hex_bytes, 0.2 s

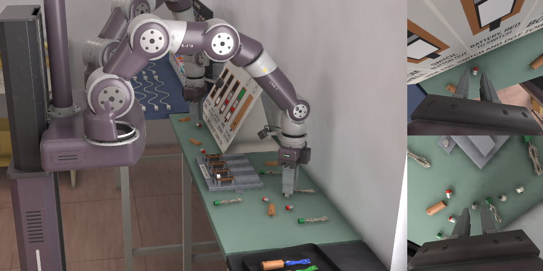R 233 689 1412, 0 100 0, 43 0 90, 25. L -22 689 1961, 4 100 0, -41 2 -91, 26. Base. Camera 722, 0 36 93, 100 0 0

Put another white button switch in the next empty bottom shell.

7FC7FF85780380181EBAF800800800800800800BA7800800800
